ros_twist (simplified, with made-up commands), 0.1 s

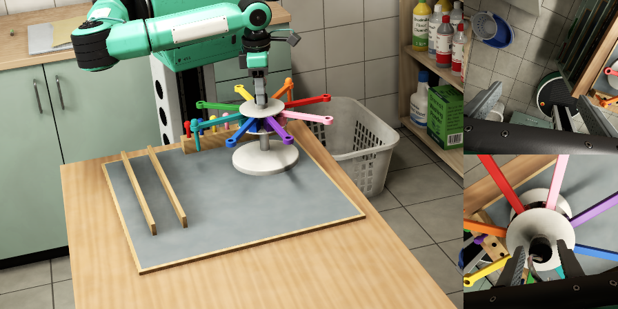R 553 -54 1048, 0 1 -100, 88 -48 0, 47. L 569 348 1238, 0 0 -100, 0 -100 0, 110. Base. Camera 2109 -820 1794, -81 35 -46, 44 89 -9

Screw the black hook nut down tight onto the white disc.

right_twist: {linear: {x: -0.006, y: -0.003, z: 0.001}, angular: {x: -0.01, y: 0.01, z: -0.04}}
right_gripper: {position: 0.007}
left_twist: {linear: {x: 0.000, y: 0.000, z: 0.000}, angular: {x: 0.00, y: 0.00, z: 0.00}}
left_gripper: {position: 0.110}
cmd_vel: {linear: {x: 0.000, y: 0.000}, angular: {z: 0.00}}
